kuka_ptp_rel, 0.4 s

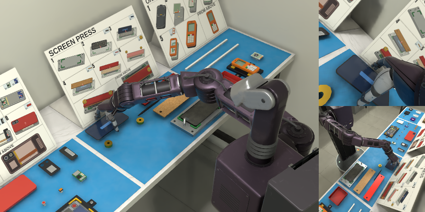R joints 92 1 -110 57 70 -49 57, 649 79 21, 2 0 -100, 97 22 2, 81, tips 13 -9 104, 20 88 105, 5 87 106, -8 34 56, -18 33 50. Torso joints 547. Base. Camera -378 609 1105, 60 -45 -66, -59 -81 0

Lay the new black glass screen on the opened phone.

PTP_REL {A1 -0.19, A2 -0.09, A3 -0.04, A4 -0.18, A5 -0.11, A6 0.11, A7 0.02}
